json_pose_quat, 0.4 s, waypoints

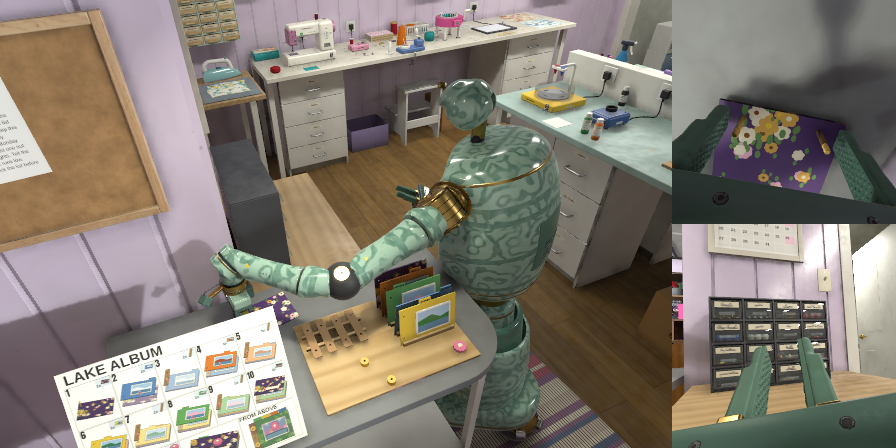R 397 -70 79, 69 56 46, 56 -81 15, 25. L 468 660 26, 3 4 -100, 92 -39 1, 92. Base. Camera -290 1121 936, 52 -62 -59, -79 -61 -7
{"right": {"position": [0.397, -0.070, 0.079], "rotation": [0.218, -0.472, -0.217, -0.827], "gripper": 0.025}, "left": {"position": [0.468, 0.660, 0.026], "rotation": [0.009, -0.832, -0.554, -0.021], "gripper": 0.092}, "base": [0.000, 0.000, 0.000]}

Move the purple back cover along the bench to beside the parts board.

{"right": {"position": [0.396, -0.070, 0.079], "rotation": [0.218, -0.471, -0.217, -0.827]}, "left": {"rotation": [-0.001, -0.833, -0.553, -0.001], "gripper": 0.071}}
